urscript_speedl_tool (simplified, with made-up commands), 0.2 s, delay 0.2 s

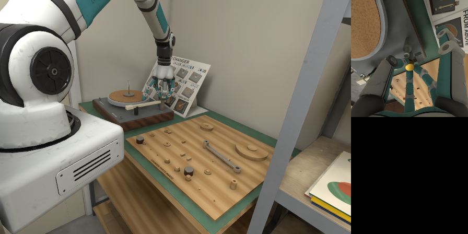R -38 314 931, 0 100 0, 75 0 -66, 16, tips 0 -15 147, 88 -29 146, 10 13 147, -9 13 146, -89 -29 145. Base. Camera 436, 3 41 91, 100 -8 0

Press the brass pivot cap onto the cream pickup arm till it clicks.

speedl(in_tool([0.000, 0.000, 0.026, 0.00, 0.00, 0.00]), a=5)
rq_move(254)
set_thumb([0.005, 0.018, -0.018])
set_index([0.008, 0.000, 0.000])
set_middle([-0.010, -0.014, -0.017])
set_ring([0.008, -0.017, -0.013])
set_little([0.000, 0.000, 0.000])
set_base([0.000, 0.000, 0.00])
